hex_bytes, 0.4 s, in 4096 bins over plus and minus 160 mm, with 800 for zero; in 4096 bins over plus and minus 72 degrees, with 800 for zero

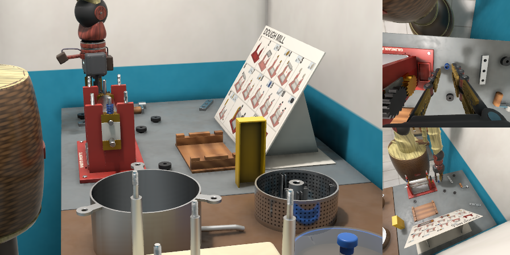R -252 468 1574, 0 100 0, -30 0 95, 32. Camera 523, 0 30 95, 100 1 0

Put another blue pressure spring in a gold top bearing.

80281385A800800800C20
